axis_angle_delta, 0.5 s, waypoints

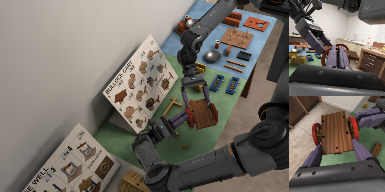R 369 -29 176, -52 57 -64, 73 68 1, 84. L 382 68 191, -52 -82 26, -85 53 -1, 10. Base. Camera 76 681 1234, 39 -48 -79, -85 -51 -12

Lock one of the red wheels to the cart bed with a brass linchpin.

right position: 0.0 0.0 0.1; rotation: 0.76 0.65 0.01 0.2; gripper: 7.4
left position: 0.3 0.3 0.1; gripper: 0.0
base: 0.0 0.0 0.0
